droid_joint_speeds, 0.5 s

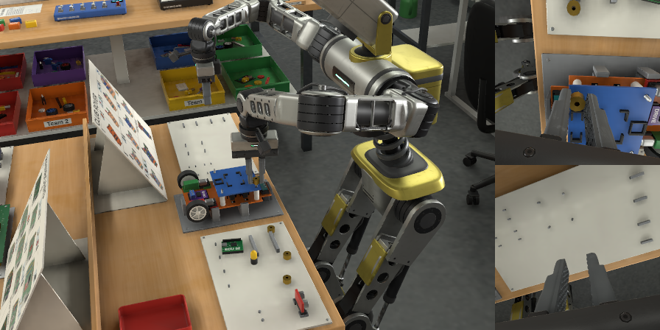R joints 123 74 -116 114 -80 92 49, 378 -342 151, 0 0 -100, -19 -98 0, 23. L joints 112 21 -111 112 -75 71 158, 364 43 99, 0 0 -100, 96 -28 0, 17. Torso joints 401. Base. Camera 769 1293 948, -25 -81 -53, -95 32 -5

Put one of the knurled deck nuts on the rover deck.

[0.00, 0.00, 0.00, 0.00, 0.00, 0.00, 0.00, 0.79, -0.03, -0.01, -0.02, 0.00, -0.04, -0.03, 0.01, 1.00, 0.000, 0.000, 0.000, 0.000]
